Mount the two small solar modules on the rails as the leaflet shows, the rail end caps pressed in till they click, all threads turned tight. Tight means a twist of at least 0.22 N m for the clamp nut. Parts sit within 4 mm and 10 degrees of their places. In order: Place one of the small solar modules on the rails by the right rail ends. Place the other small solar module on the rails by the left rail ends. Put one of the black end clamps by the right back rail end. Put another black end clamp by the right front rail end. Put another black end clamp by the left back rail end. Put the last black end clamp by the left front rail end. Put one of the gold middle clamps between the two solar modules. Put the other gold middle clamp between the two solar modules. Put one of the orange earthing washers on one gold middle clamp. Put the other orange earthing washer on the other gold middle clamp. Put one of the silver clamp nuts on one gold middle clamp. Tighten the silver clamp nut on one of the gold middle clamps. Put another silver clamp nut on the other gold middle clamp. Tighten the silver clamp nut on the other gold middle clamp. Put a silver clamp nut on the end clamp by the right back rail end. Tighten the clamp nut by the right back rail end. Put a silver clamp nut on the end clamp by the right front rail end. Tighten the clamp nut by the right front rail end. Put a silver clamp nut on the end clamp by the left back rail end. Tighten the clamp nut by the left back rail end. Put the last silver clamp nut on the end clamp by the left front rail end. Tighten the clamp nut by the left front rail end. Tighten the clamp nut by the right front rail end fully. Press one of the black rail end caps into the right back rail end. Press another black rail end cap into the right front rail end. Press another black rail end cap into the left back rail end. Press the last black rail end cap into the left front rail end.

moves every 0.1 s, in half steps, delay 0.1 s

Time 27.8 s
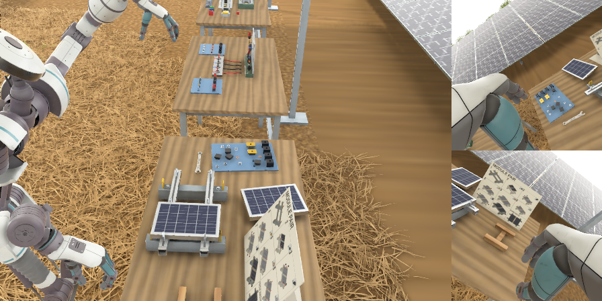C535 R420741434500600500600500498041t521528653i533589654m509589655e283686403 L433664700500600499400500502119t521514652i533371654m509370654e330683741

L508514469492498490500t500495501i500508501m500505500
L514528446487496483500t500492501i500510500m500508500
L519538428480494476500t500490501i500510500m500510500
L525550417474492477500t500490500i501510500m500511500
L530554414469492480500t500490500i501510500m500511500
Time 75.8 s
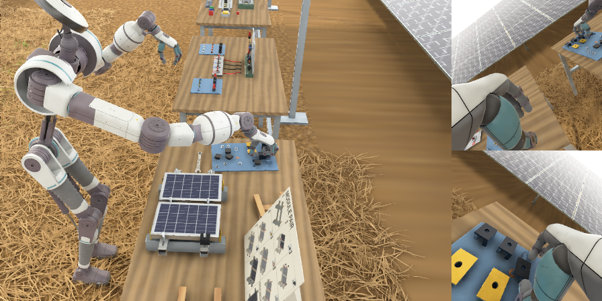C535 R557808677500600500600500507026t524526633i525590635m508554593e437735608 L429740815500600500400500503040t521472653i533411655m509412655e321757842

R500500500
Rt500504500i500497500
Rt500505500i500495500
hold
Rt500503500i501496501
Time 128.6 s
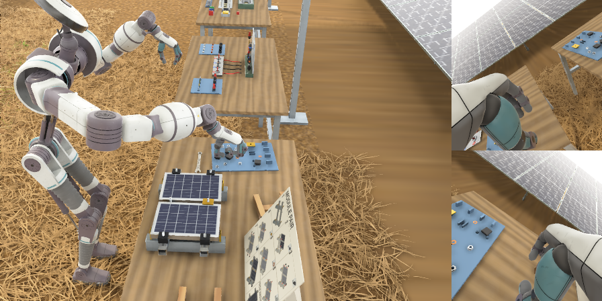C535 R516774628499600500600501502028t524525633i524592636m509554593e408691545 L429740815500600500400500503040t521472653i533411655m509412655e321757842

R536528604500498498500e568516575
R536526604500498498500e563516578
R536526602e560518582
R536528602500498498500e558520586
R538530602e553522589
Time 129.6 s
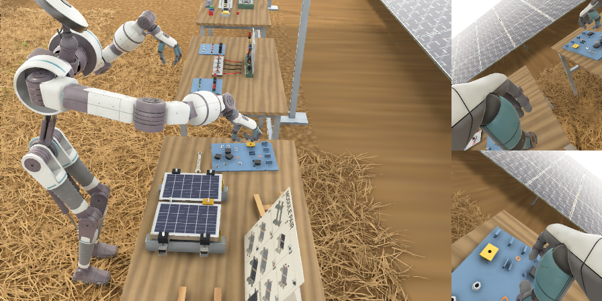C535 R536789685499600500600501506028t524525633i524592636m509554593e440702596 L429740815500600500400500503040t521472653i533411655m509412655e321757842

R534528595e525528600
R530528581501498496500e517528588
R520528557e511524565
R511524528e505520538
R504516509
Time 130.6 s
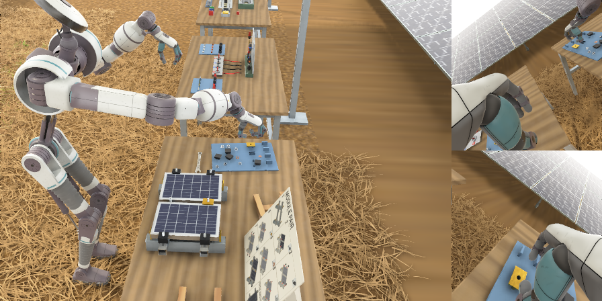C535 R543797704500600500600500507028t524525633i524592636m509554593e444709617 L429740815500600500400500503040t521472653i533411655m509412655e320757842

R500518498
R500530498
R503536496
R502534498
R502528500
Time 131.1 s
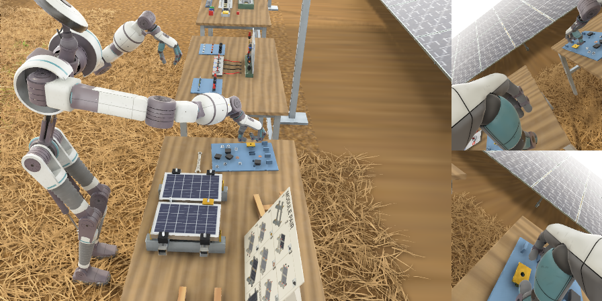C535 R543804703500600500600500507028t524525633i524592636m509554593e444714618 L429740815500600500400500503040t521472653i533411655m509412655e320757842

R500524500
R500522500e501508506
R500516500
R500512500
hold
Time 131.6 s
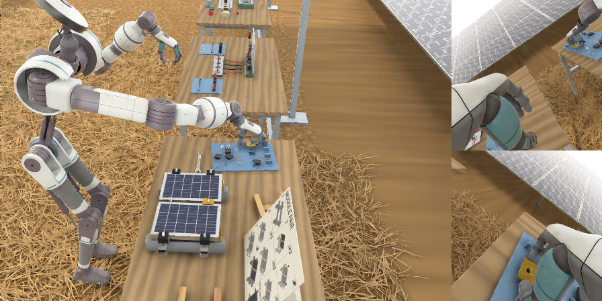C535 R543809703500600500600500507028t524525633i524592636m509554593e444716619 L429740815500600500400500503040t521472653i533411655m509412655e321757842

hold
Rt500502500i500499500
Rt500505500i501496500
Rt500505500
Rt500504500i501495500
Rt500501499i500498499m500500499
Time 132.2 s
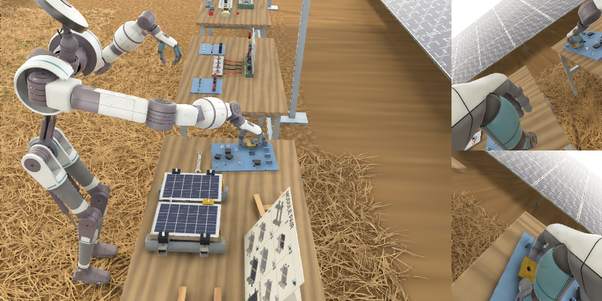C535 R543810703500600500600500507024t524528633i525589636m509554593e444716619 L429740815500600500400500503040t521472653i533411655m509412655e321757842

Rt501504498i501494497m500500496
Rt501509497i501491496
Ri501491497m500500496
Rt500510498i501490498m500500496
Rt501510498m500500496
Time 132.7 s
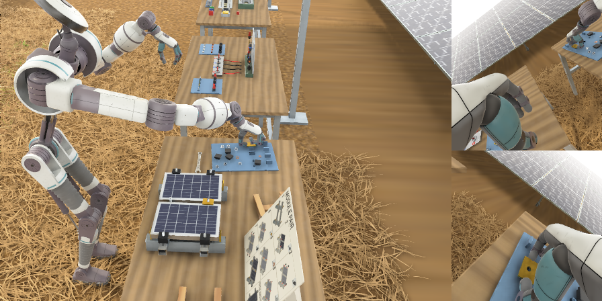C535 R543810703500600500600500507022t524529633i525587634m509554589e444716619 L429740815500600500400500503040t521472653i533411655m509412655e321757842

Rm500500496
R500502500m500500496
hold
Rt501510497i502490497m500500496
hold
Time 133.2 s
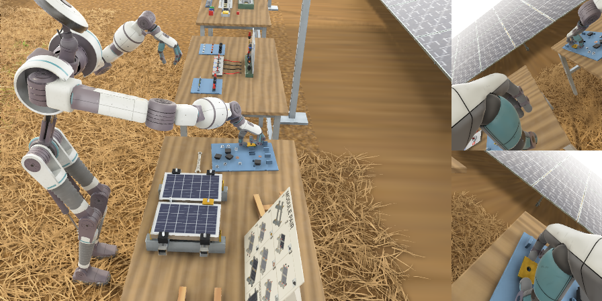C535 R543810703500600500600500507022t524529633i525587635m509554582e444716619 L429740815500600500400500503040t521472653i533411655m509412655e321757842

R500498500
R500490500m500501498
R500478500
R500468500
R497458493
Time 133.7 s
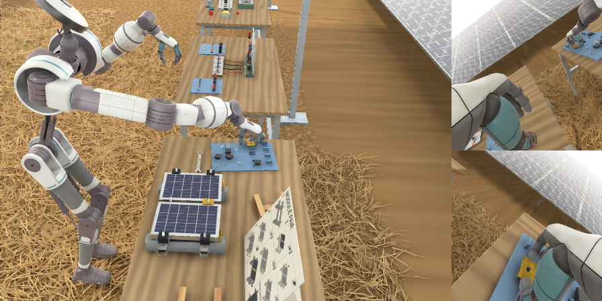C535 R543807703500600500600500507022t524529633i526587635m509555578e444714618 L429740815500600500400500503040t521472653i533411655m509412655e321757842

R489456482e499466469
R476458463500502500500e495462446
R462460440e488462421
R449468420e480468399
R445466409500502502500e473466391
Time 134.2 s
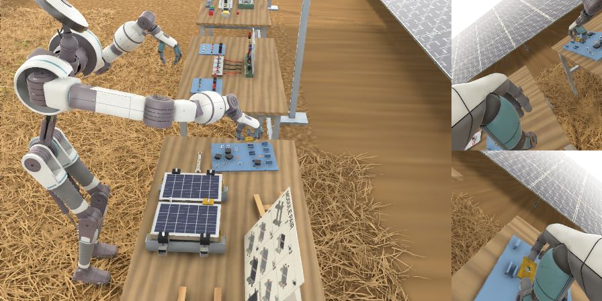C535 R537796694501600500600499506021t524529633i526587635m509555578e442705602 L429740815500600500400500503040t521472653i533411655m509412655e321757842

R440468406500502502500e467470390
R440468406500502502500e460470393
R440466406500502502500e454470396
R440466406500502502500e449472401
R440468406500502502500e446474405
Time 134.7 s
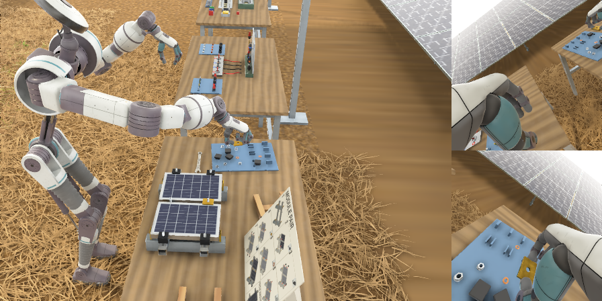C535 R522787670501600500600499505021t524529633i526587635m509555578e431698574 L429740815500600500400500503040t521472653i533411655m509412655e321758842

R442468406500502502500e441474408
R440470406e437478411
R442466406500502502500e430478412
R440468404500504502500e426480415
R440470404e421484419
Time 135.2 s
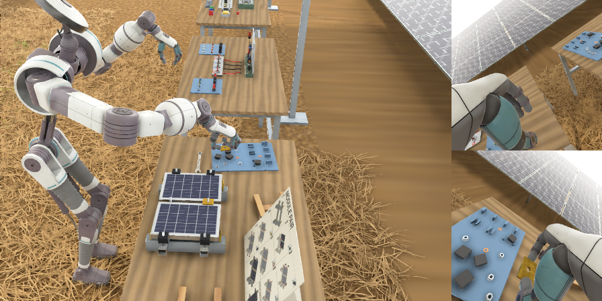C535 R508780648501600500600499503021t524529633i526587635m509555578e417693555 L430740815500600500400500503040t521472653i533411655m509412655e321758842

R440468404500502502500e415482422
R440474406e414488427
R440480404500502502500e409494431
R438490403e406502436
R439494402500504502500e399504439
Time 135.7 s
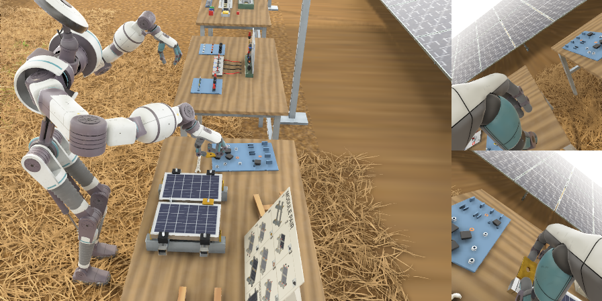C535 R490772621501600500600499501021t524529633i526587635m509555578e389690531 L429740815500600500400500503040t521472653i533411655m509412655e321758842

R439498402e395508442
R439500402e392512448
R436504403500502502500e388516453
R438498403e389514462
R438500403500502502500e388516468
